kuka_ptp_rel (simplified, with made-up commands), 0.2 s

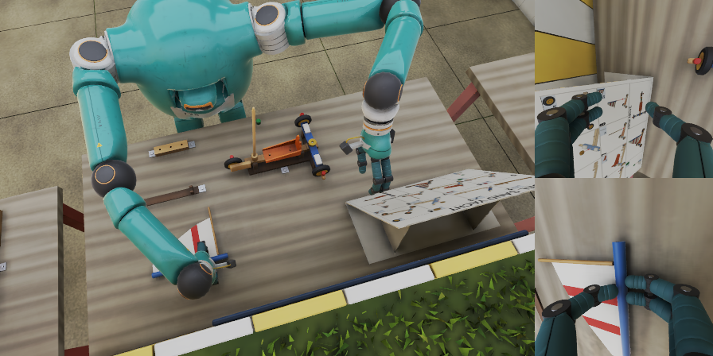R joints 107 27 -72 37 -84 101 -146, 599 -92 807, -31 1 -95, 95 0 -31, 8, tips 0 -15 130, 12 10 131, -12 10 131. L joints 112 100 -71 112 -88 76 -141, 541 362 1005, 43 0 -90, -90 2 -43, 59, tips 0 39 145, 12 -38 147, -12 -38 146. Torso joints 390. Base. Camera 767 41 1715, -38 10 -92, 26 97 0

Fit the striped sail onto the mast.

R: GRIP(0.0)
R: SET_thumb({thumb_x 0.0, thumb_y 12.4, thumb_z -7.1})
R: SET_index({index_x 0.0, index_y -6.2, index_z -4.9})
R: SET_middle({middle_x 0.0, middle_y -5.5, middle_z -5.2})
L: GRIP(60.1)
